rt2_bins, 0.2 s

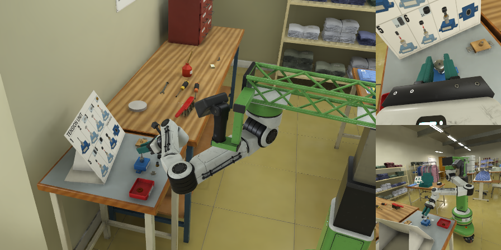R 871 0 109, 84 0 -54, 0 -100 0, 27. Base. Camera 154 1249 1171, 30 -78 -54, -93 -38 3

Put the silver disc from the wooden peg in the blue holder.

0 128 128 126 128 128 128 207 128 128 128
